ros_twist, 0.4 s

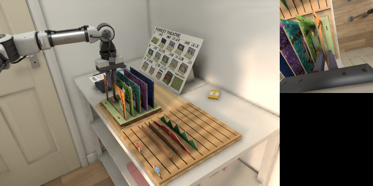R 684 297 165, -4 -1 -100, -100 -1 4, 13. Base. Camera 408 -507 591, 39 77 -50, 86 -50 -9

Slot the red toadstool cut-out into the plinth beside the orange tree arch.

twist: {linear: {x: -0.001, y: -0.049, z: 0.073}, angular: {x: 0.00, y: -0.03, z: 0.09}}
gripper: {position: 0.013}
cmd_vel: {linear: {x: 0.000, y: 0.000}, angular: {z: 0.000}}
